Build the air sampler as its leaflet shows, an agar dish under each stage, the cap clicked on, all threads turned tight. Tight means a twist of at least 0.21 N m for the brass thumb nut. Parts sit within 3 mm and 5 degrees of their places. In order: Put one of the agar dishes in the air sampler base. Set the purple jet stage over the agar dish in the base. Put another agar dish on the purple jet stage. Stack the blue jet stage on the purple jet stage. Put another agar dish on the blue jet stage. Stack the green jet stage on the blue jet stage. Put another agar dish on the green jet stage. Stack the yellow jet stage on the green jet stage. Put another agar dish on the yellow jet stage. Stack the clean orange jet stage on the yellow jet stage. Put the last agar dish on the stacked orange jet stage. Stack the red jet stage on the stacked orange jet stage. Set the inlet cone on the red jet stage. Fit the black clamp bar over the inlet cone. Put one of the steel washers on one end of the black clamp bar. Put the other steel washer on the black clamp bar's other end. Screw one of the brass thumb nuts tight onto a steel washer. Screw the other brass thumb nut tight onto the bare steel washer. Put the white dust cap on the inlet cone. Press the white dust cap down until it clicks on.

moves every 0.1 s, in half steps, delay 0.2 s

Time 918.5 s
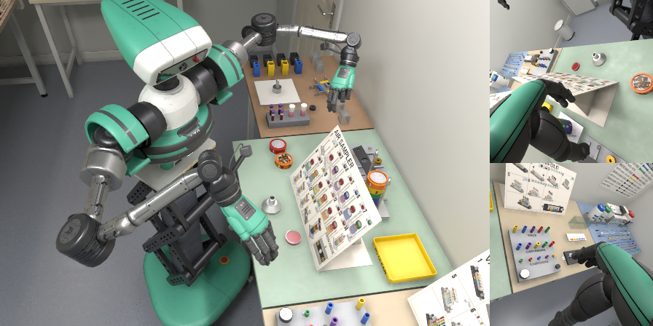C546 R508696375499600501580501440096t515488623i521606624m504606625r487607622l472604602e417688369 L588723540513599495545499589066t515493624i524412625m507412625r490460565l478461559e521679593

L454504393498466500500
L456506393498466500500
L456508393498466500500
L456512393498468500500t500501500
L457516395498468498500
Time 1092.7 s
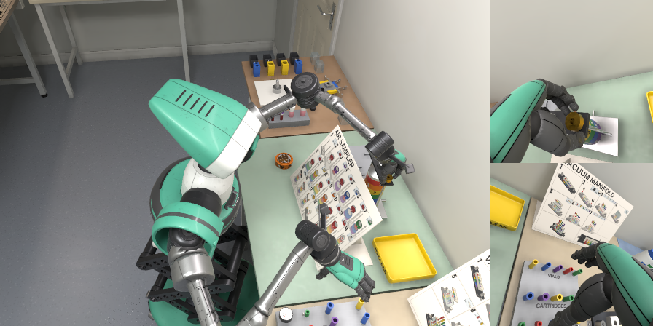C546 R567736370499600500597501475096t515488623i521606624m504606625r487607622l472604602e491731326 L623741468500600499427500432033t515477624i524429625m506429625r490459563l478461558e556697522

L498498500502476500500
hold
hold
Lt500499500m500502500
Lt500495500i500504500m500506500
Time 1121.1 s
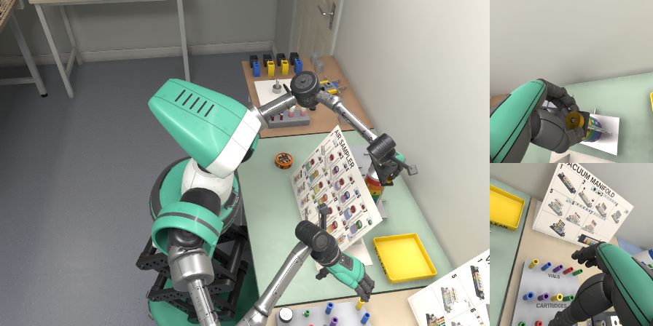C546 R567736370499600500597501475096t515488623i521606624m504606625r487607622l472604602e491731326 L623742467500600500418500443023t516471624i524433625m506433625r490460559l479461554e554695524

L498500500498612502500
L500502500498608500500m500508497r500499499l500499499
L500502500498606500500
L500500498498604500500
L500500498498602500500r499499499l500499500
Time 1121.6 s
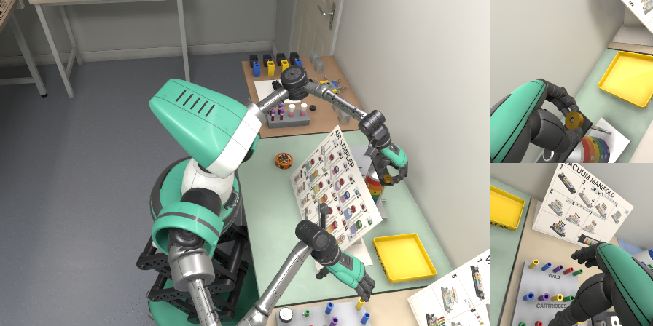C546 R567736370499600500597501475096t515488623i521606624m504606625r487607622l472604602e491731326 L623742468499600501406499533022t515470624i524433625m506433625r490459557l479460552e548705544

L500500498498604500500
L500500498498608502500
L500498498500604500500
L500498498500592500500
L500498498500568500500
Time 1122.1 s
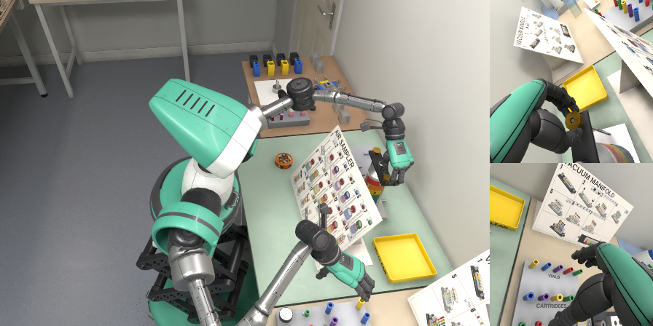C546 R567736370499600500597501475096t515488623i521606624m504606625r487607622l472604602e491731326 L623742468500600500483500599022t514471624i524434625m506434625r490458556l478458551e555713537

L498498498500534500500
hold
Lt498483495m500505498r500499500
hold
L498498498502496500500t499490498i500504499m500503499
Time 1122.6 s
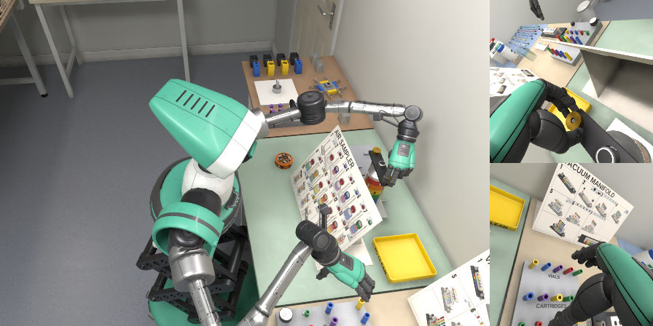C546 R567736370499600500597501475096t515488623i521606624m504606625r487607622l472604602e491731326 L623742468500600499532501595022t516472624i524434625m506434624r489458556l478458551e562715522

L498498498502490500500t500499500i500501500m500501500r500501500
L498498498502472500500t501501500i500499500m500499500e485494536
L498500498502444500500t501501500i500498500m500498500
L498500500502420500500t501501500i500497500m500497500
L496500503502404498500t501501499i500497500m500497500e457490583
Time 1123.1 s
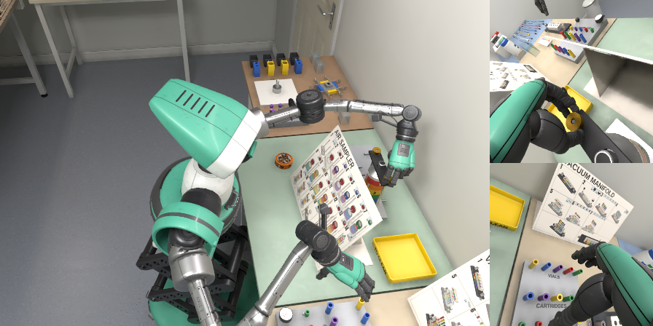C546 R567736370499600500597501475096t515488623i521606624m504606625r487607622l472604602e491731326 L623742468500600500522500597025t516474625i524434625m506434625r490458556l478458551e560714526

L496498501500396498500t501502499
L498500498500394498500t500502500r500501502l500501502
L500498498500394498500t499502500i500499500m500499500r500503503l500502503e471468526
L500500500500396500500i500499500r500501506l501503504
L498498500500396500500i500499500m501499500r500500504l501501504
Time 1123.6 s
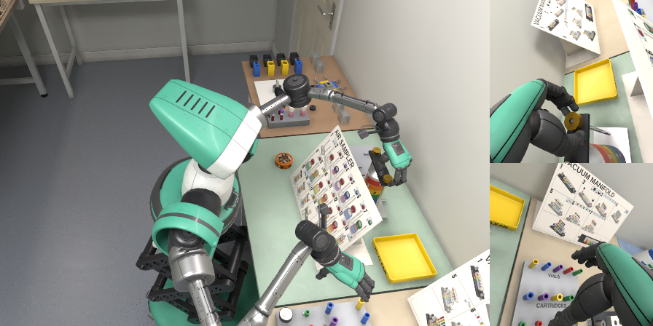C546 R567736370499600500597501475096t515488623i521606624m504606625r487607622l472604602e491732326 L623742468500600501440499580031t517477624i524430625m506430625r490458557l478458552e550711544

L500500500502394500500t499500500r500501503
L502498500502392498500r500500502l500499503e520458443
L502498500502392498500r500500502l500500502
L502498500502394500500r500500502e530466411
L500500500502394502500r500500502l501500501
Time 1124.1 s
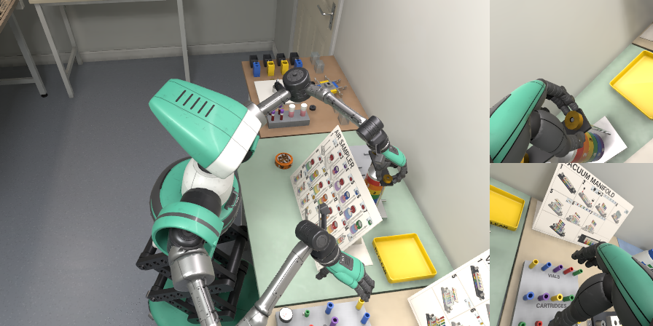C546 R567736370499600500597501475096t515488623i521606624m504606625r487607622l472604602e491731326 L623742468500600499400500495034t515478624i524429625m507429625r490460563l478460557e551702538

L500498500504400499500l501500501
L500498498504412501500e518490411
L498498498502436502500
L498498500500468500500
hold
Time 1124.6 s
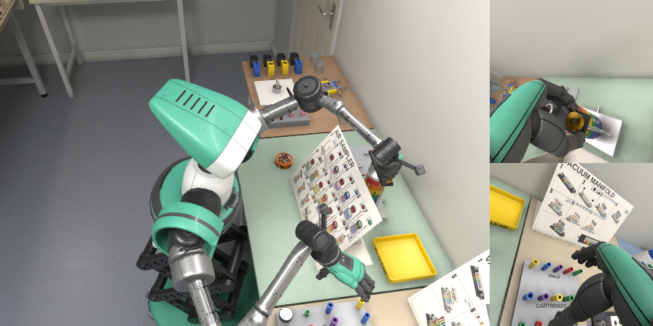C546 R567736370499600500597501475096t515488623i521606624m504606625r487607622l472604602e491731326 L623742468500600500443500418034t515478624i524429625m507429625r490460566l479460559e557696515

hold
hold
Lt500496500i500504500m500504500
hold
Lt500496500i500504500m500504500
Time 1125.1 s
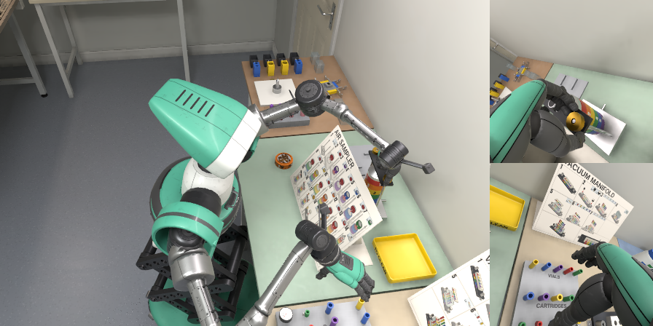C546 R567736370499600500597501475096t515488623i521606624m504606625r487607622l472604602e491731326 L623742468500600500456500410034t515478624i524429625m507429625r490460566l479461559e558696511

Lt500496500i500504500m500504500
Lt500501500i500499500
Lt500497499i500501500m500501500
Lt501487496i499506498m499504498r500499498l500500498
Lt501482495i499508498m499506497r500500497
L500500500500508500500t501487497i499506499m500505498r500500497l501500497
L500500500500522500500t502485496i499507498m500506498r500500497e494492517
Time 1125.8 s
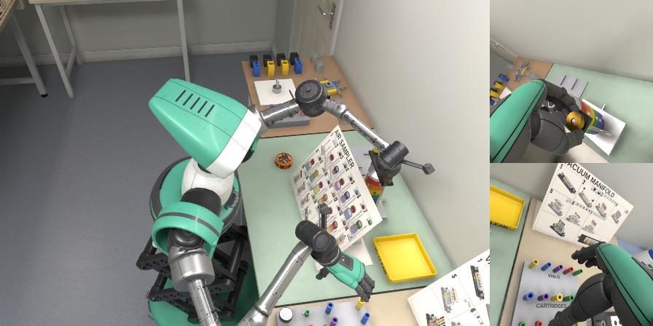C546 R567736370499600500597501475096t515488623i521606624m504606625r487607622l472604602e491731326 L623742467500600500455500411024t515472624i524434625m506434625r490460564l479460558e558696511

L500502502500534500500i499508498m500507498r500500497l501500498
L500502502500542500500t501485496i499509498m500508498r500500497l500500498
L500502500500550502500t500484496r500500497l500500498
L500502500500556502500t498481494i498510497m500507497l500500498
L500502500498560500500t498479493i498511496m500509496r500499498l500499498e484504555
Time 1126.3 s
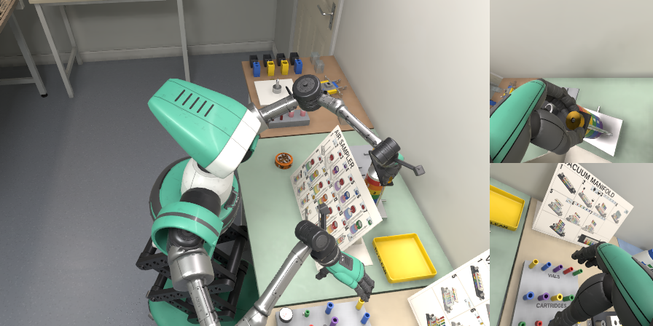C546 R567736370499600500597501475096t515488623i521606624m504606625r487607622l472604602e490731326 L623742468500600500433500426022t518472624i524434625m506436625r490460560l479460555e557695517

L500502500498560500500i498512496r500499498l500499498
L500502498500550500500t497479493
L500502498500526500500t496479493m500508497r500499499l500499499
Lt495479493l500499499
hold
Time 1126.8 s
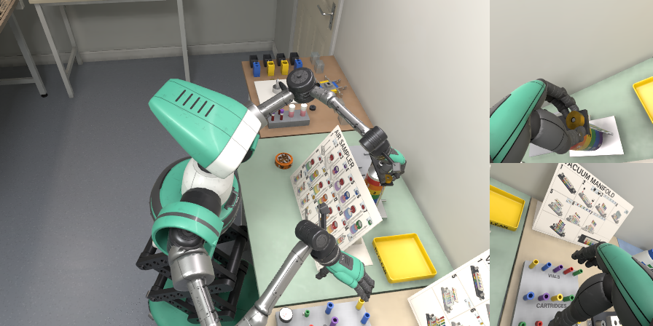C546 R567736371499600500597501475096t515488623i521606624m504606625r487607622l472604602e491731326 L623742468500600501406500466021t519471624i523434625m506436624r490459557l478459552e553697530

Lt497479493r499499499
L500502500500502500500
L502502500500506500500
L502502500498518500500
L502502500498538502500
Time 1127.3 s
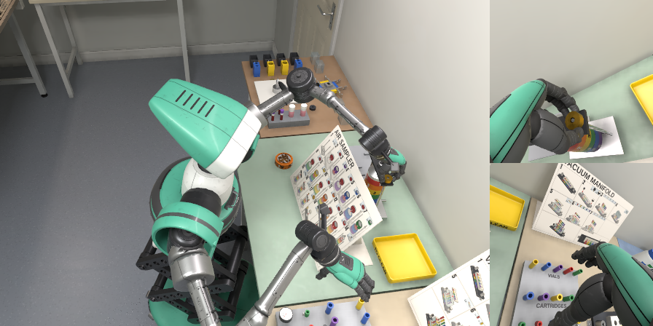C546 R567736370499600500597501475096t515488623i521606624m504606625r487607622l472604602e491731326 L623742468500600501405500468021t516471624i524434625m505435624r490458556l478458551e553698531

L500502502500554502500e485514538
L500502500500560500500
L500502500498550500500
L500502500498526500500
hold
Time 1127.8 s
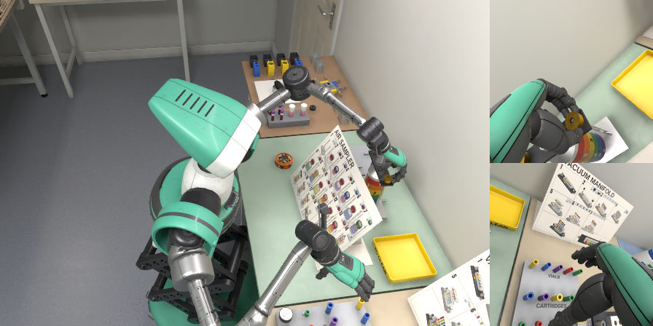C546 R567736370499600500597501475096t515488623i521606624m504606625r487607622l472604602e491731326 L623742468500600501400500508021t515471624i524435625m505435624r490458556l478458551e550701539

hold
L502502500500516500500
L502502500500532502500
L502502500498542502500
L502502500498548500500
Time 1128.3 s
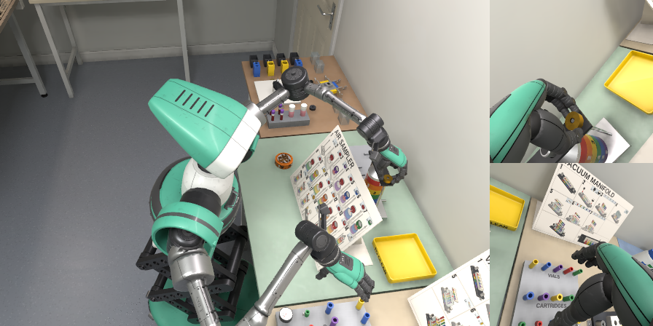C546 R567736370499600500597501475096t515488623i521606624m504606625r487607622l472604602e491731326 L623742468500600500403500523021t515471624i523435625m505435624r490458556l478458551e549703542

L502502500500554500500e494516515
L502502500500560500500
L502502500498562502500
L502502500498558502500
L502502498498536500500
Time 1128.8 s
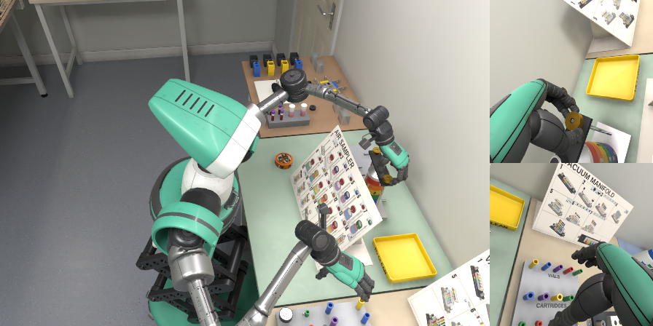C546 R567736370499600500597501475096t515488623i521606624m504606625r487607622l472604602e491731326 L623742468500600501425500566021t515471624i523435625m505435624r490458556l478458551e548707545

L500502498
L500502498500502500500t497478492i499510497r500499500
hold
L500502498500504502500
L500502498500520502500
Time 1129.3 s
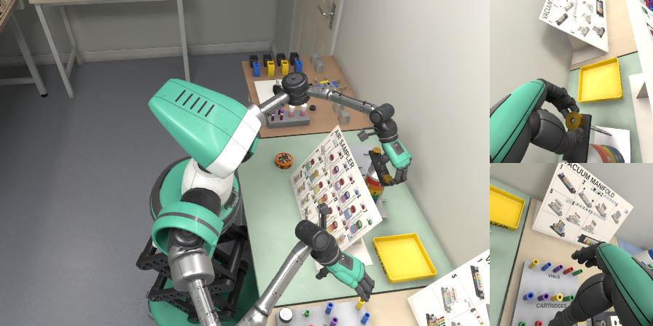C546 R567736370499600500597501475096t515488623i521606624m504606625r487607622l472604602e491731326 L623742468500600500440500580021t516472624i524435625m505436624r490458556l478458551e550710544

L500502498500536500500
L500502498500544500500e514506484
L500500498500542500500
L500502498500526502500
L500502498500510502500t496478492m501508497
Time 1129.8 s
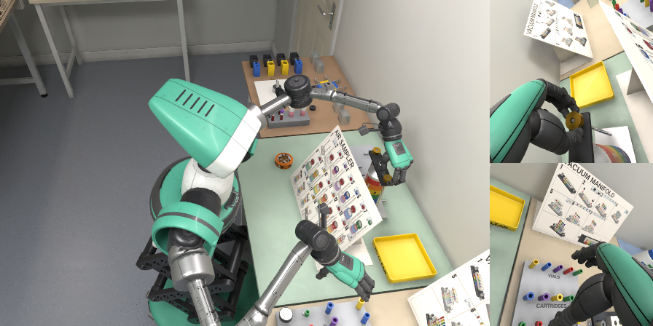C546 R567736370499600500597501475096t515488623i521606624m504606625r487607622l472604602e491731326 L624743468500600500462500593021t516471624i524435625m505436624r490457556l478458551e552712542

hold
L500500498500502500500
hold
hold
L498500498500514500500
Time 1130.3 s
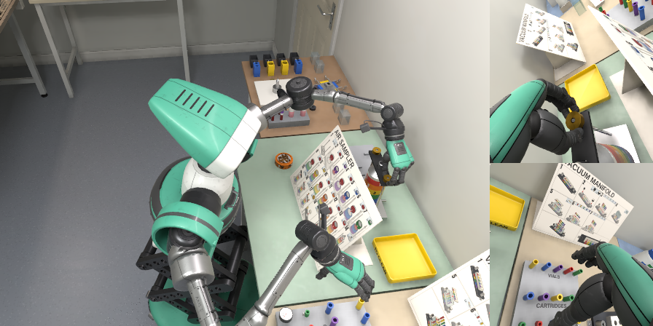C546 R567736370499600500597501475096t515488623i521606624m504606625r487607622l472604602e491731326 L624743468500600500470500595021t516472624i524435625m506436624r490457556l478458551e553712540

L498500498500528500500
L498500498500534502500
L498500498500532502500
L498500498500520500500
hold
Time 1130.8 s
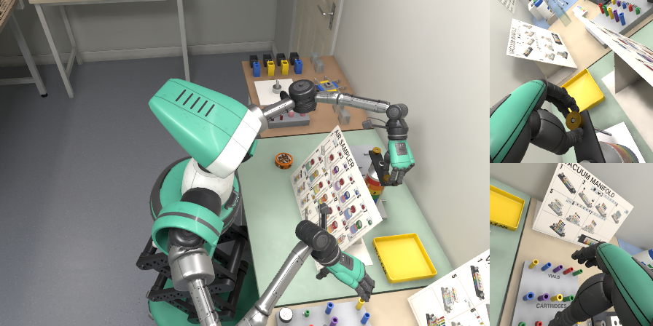C546 R567736370499600500597501475096t515488623i521606624m504606625r487607622l472604602e491731326 L624743468500600500488500599021t516472624i524435625m506436624r490457556l478458551e555713537

hold
L498500498502518500500
L498500498502530500500
L496500499500524502500t495478493i498511497m500507498
L496500499
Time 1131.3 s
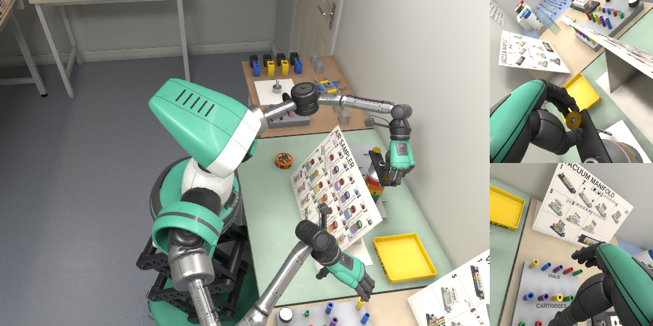C546 R567736370499600500597501475096t515488623i521606624m504606625r487607622l472604602e491731326 L624743468500600500501500600022t516472624i524434625m506436624r490457556l478458551e557714533

hold
hold
L498500498500504500500t496489497i500506499m500504499
Lt500500499i501500500m500501500e501490496
L498500498500504500500t500501500i500499500m500499500
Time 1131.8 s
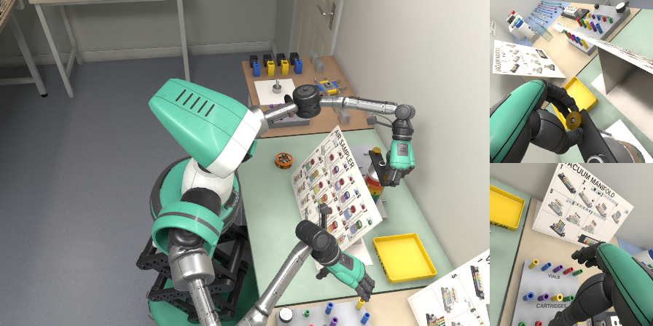C546 R567736370499600500597501475096t515488623i521606624m504606625r487607622l472604602e491731326 L624743468500600500507500600022t516472624i523434625m506436624r490457556l478458551e558714531

L498496500t500501500i499498500m500498500
L498478502t499501500i499497500m500497500
L497456510500498500500t499501500i500497500m500497500
L493446533502486500500t499508500i500492500m501491500r500501502l501502502
L486450559502474500500t499507500r500502506l501503503
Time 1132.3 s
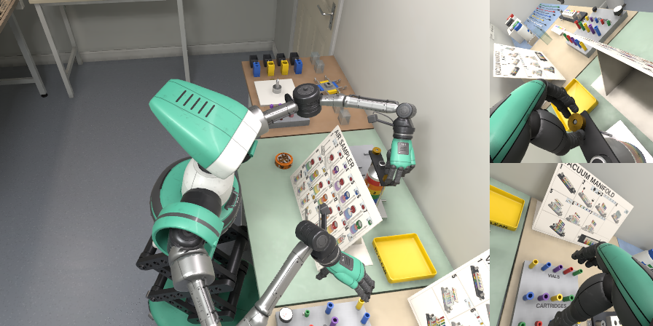C546 R567736370499600500597501475096t515488623i521606624m504606625r487607622l472604602e491731326 L623740468500600500510500600028t516475624i523432625m505433625r490457556l478458551e558712530

L480470586500466500500i500495500r500500505l500502505
L478490602500460500500r500501503
L477502608500456500500r500500502l501501503e436514590
L477506606500456500500r500500502l501500502e433514580
L477506604500456500500r500500502
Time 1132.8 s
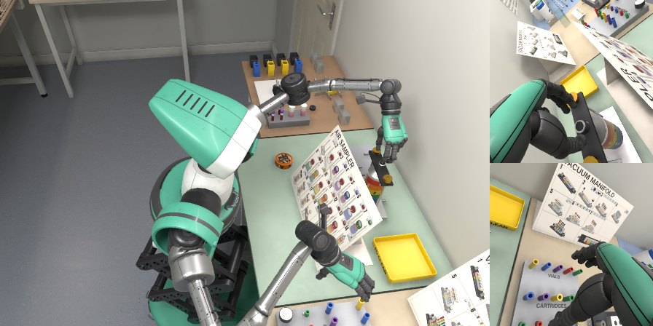C546 R567736370499600500597501475096t515488623i521606624m504606625r487607622l472604602e491731326 L619732488500600500481500598043t515482624i523424625m506425625r490459562l478461556e549711545

L476510602500456500500r500500502l500500502
L479512604500458500500r500500502
L479516604500458502500l500500501
L479522604500458502500r500501501
L478526602502458500500
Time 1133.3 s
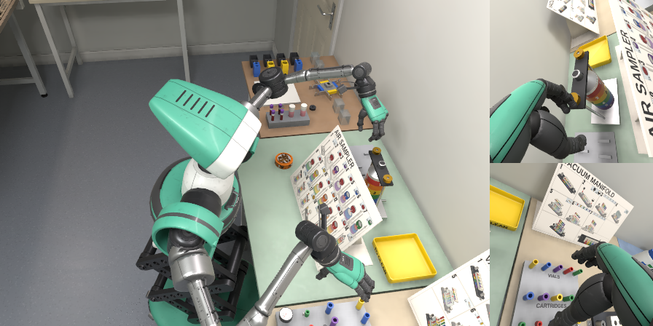C546 R567736370499600500597501475096t515488623i521606624m504606625r487607622l472604602e491731326 L613734517500600500443500582043t515482624i523424625m506425625r490459565l479462559e531717564

L478532600502458500500
L477538596500460500500
L479546594500462500500
L481554590502462500500
Re500502500 L483564581502466500500e449530509
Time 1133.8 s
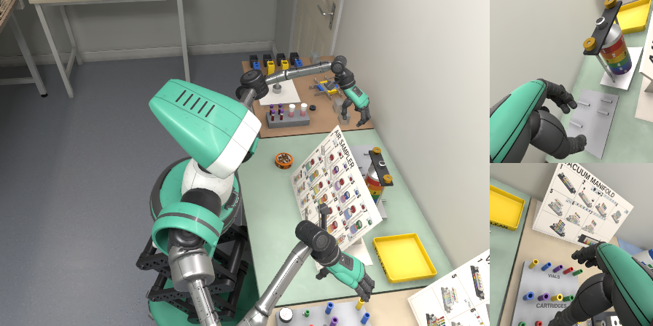C546 R567736370499600500597501475096t515488623i521606624m504606625r487607622l472604602e491731326 L607742542500600500418500557043t515482624i523424625m506425625r490460566l478461559e513726572

L484574573500470500500e452528507
L487584563500474500500e458522504
L489592550500478500500e462518501
L493590533500486500500e470516500
L495582521500492500500
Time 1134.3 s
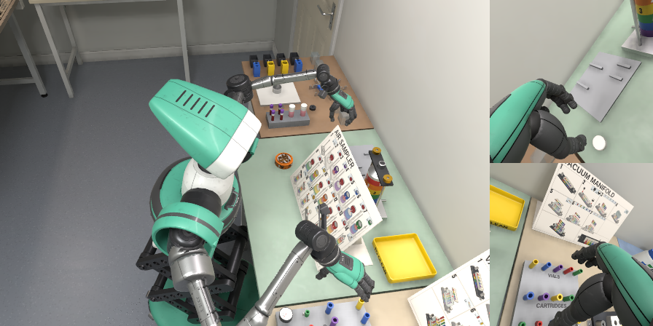C546 R567736370499600500597501475096t515488623i521606624m504606625r487607622l472604602e491732326 L602763564500600500404500528043t515482624i523424625m506425625r490460566l478461559e499733575

L495568511502496500500
L497548505
L498524500
hold
hold
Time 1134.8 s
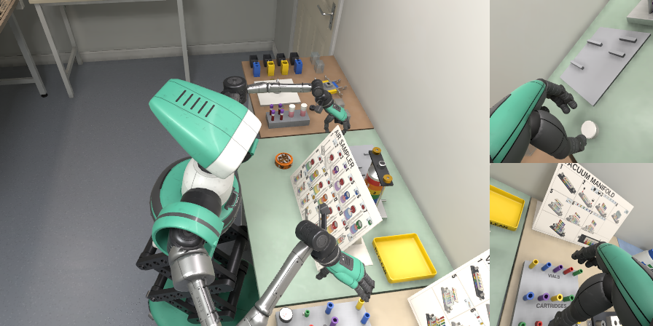C546 R567736370499600500597501475096t515488623i521606624m504606625r487607622l472604602e491732326 L601782569500600500402500522043t515482624i523424625m506425625r490460566l478461559e494736575

L496528503
L493552505
L495548505
L498530500
L500520498
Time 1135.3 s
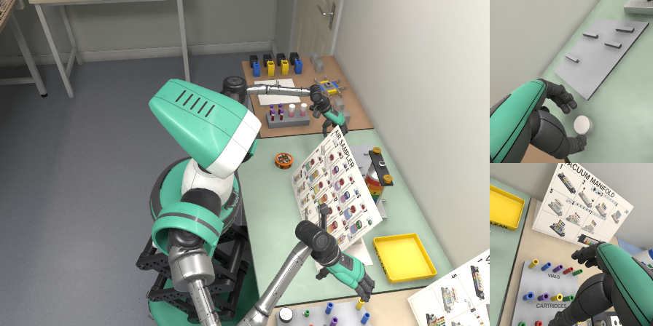C546 R567736370499600500597501475096t515488623i521606624m504606625r487607622l472604602e491732326 L600789569500600500402500522043t515482624i523424625m506425625r490460566l478461559e493736575

L500516498
L500508500
hold
hold
Lt500495500i501504500m500504500
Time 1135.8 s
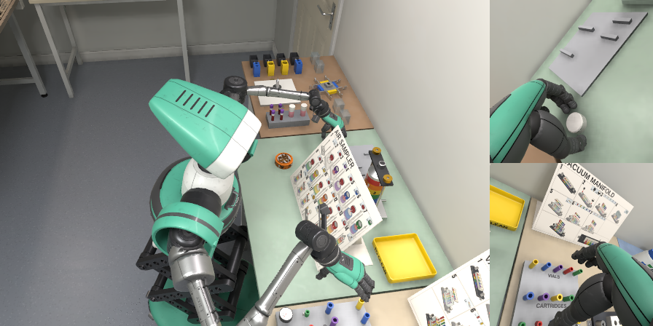C546 R567736370499600500597501475096t515488623i521606624m504606625r487607622l472604602e491732326 L600793569500600501402500522043t515482624i523424625m506425625r490460566l478461559e494735575

hold
Lt500495500i500504500m500504500
Lt500496500i500504500m500504500
Lt500496500i500504500m500504500
Lt500496500i500504500m500504500
Lt500496500i500504500m500504500
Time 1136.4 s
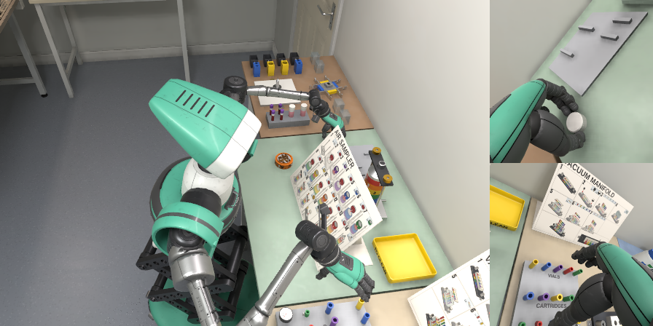C546 R567736370499600500597501475096t515488623i521606624m504606625r487607622l472604602e491732326 L600793569500600501402500522032t515477624i524429625m506430625r490460566l478461559e494735575

Lt500501500i500502500m500499500
Lt500492498i499503499m500502499
Lt501484496i499506499m500506498r500500497l501499498
Lt501481495i499508498m500508498
Lt501486496i499507498m500507498r500500497l501499497
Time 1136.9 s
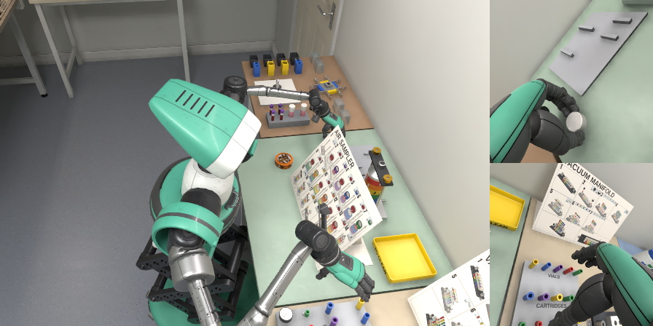C546 R567736370499600500597501475096t515488623i521606624m504606625r487607622l472604602e491732326 L600793569500600501402500522028t515475624i524433625m506432625r490460566l478461559e494735575

L500488500i499508498m500508498r500500497
L500466500t501486496m500508497l500500498e496508499
L501442496t501485496r500500497l500500498
L503422492500498500500t502484496m499508497l500500498
L504410485r500499497l500499498
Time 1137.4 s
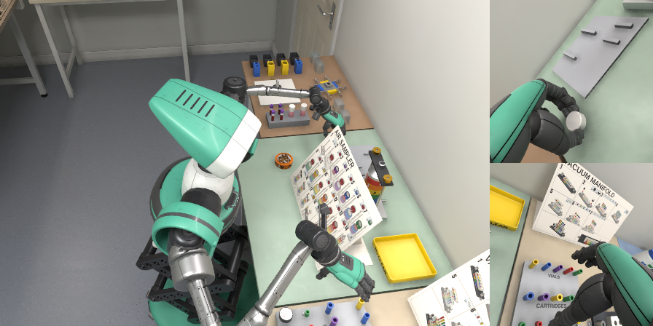C546 R567736370499600500597501475096t515488623i521606624m504606625r487607622l472604602e491731326 L600788569500600500402500522025t515473624i524433625m507433625r490460561l479460555e493736575

L507400477i499508498l500499498
L511400466500498502500t502481495i498509498m500509497r500499498l500499498
L514402458500496502500t502480494i498510497m500510496r500499498e536488499
L517408447500494500500l500499499e542490496
L521416438500494500500r499499499
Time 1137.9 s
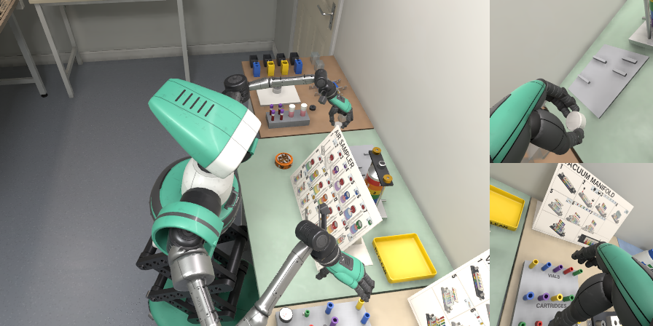C546 R567736370499600500597501475096t515488623i521606624m504606625r487607622l472604602e491731326 L602763563500600500402500520024t516472624i524433625m506433625r490459557l478459552e496734575

L524424430500494500500r499499499
L525434420500492500500
L526442413500492500500
L529452409500492500500
L531462407500492500500
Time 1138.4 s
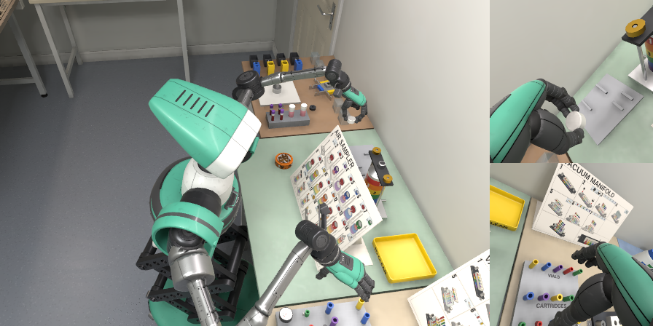C546 R567736370499600500597501475096t515488623i521606624m504606625r487607622l472604602e491731326 L608742544500600500401500513024t515472624i524433625m506433625r490458556l478458551e509728573

L531468403500492500500
L530474401500490500500
L530480399500490500500
L532488400500492500500e560464455
L532492400500492498500
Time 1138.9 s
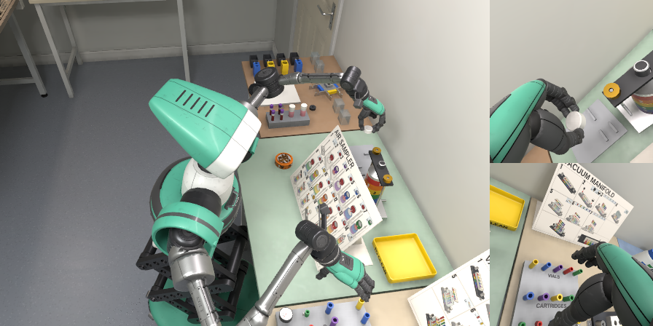C546 R567736370499600500597501475096t515488623i521606624m504606625r487607622l472604602e491731326 L617733518500600500400500505024t515472624i524433625m506433625r490458556l478458551e527719566

L531494405500490498500
L526500411500492500500
L522506428500494500500
L515516451500496498500
L506516475
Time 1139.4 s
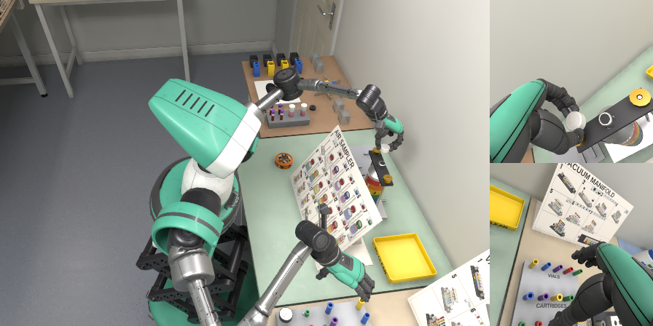C546 R567737370499600500597501475096t515488623i521606624m504606625r487607622l472604602e491731326 L625732492499600500400499497024t515472624i524433625m506433625r490458556l478458551e543711552

L501508492
hold
hold
hold
L492504497
L485506492
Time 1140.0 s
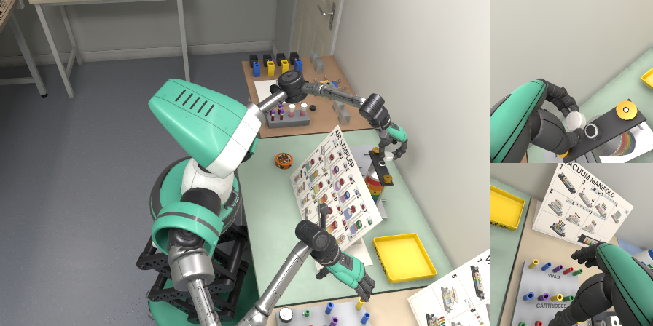C546 R567736370499600500597501475096t515488623i521606624m504606625r487607622l472604602e491731326 L627734487500600500400500496024t515472624i524433625m506433625r490458556l478458551e547711548

L482508490e496496503
L482508490e498494500
L487508494
L493508497
L496514499
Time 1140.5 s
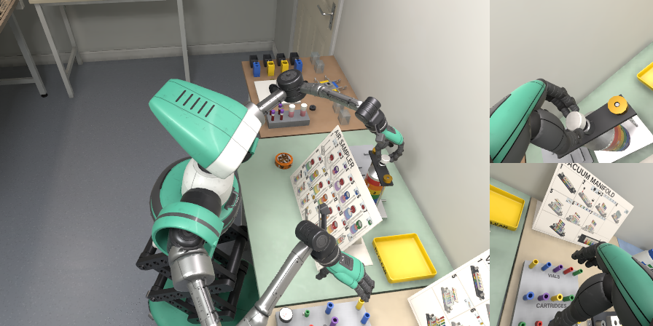C546 R567737370499600500597501475096t515488623i521606624m504606625r487607622l472604602e491732326 L624736486500600500400500496024t515472624i524433625m506433625r490458556l478458551e546710549

L498516498
L500514500
L500512500t501480494m500510497r500499500
hold
hold
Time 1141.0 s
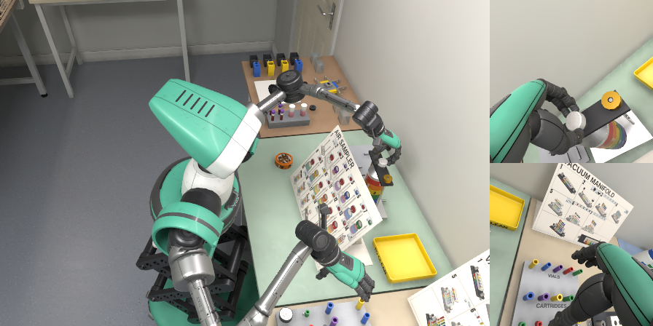C546 R567736370499600500597501475096t515488623i521606624m504606625r487607622l472604602e491732326 L622740485500600500400500496024t516472624i524433625m506433625r490458556l478458551e546712549

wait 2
Lt501485496i499508498m500507498
Lt500495499i500503499m500503499
L500500500t500501500i500499500m500499500
Lt500501500i500499500m500499500
Lt500501500i500498500m500498500
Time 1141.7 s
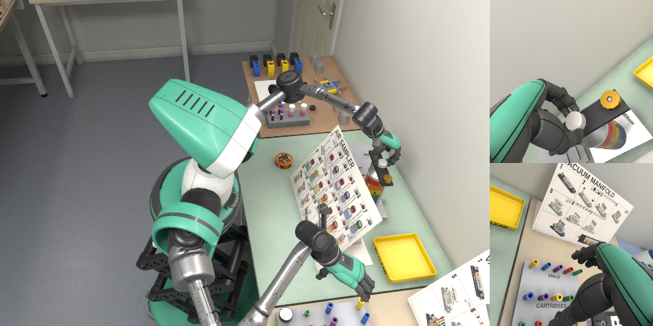C546 R567736370499600500597501475096t515488623i521606624m504606625r487607622l472604602e491732326 L622740485500600500400500496025t515473624i524433625m506433625r490457556l478458551e546712550

Lt500502500i500497500m500498500
Lt500506500i500494500m500494500r500501501l500501501
Lt500507500m500494500r500500503l500500503
Lt500505500i500496500r500502506l500501504
Lr500501503
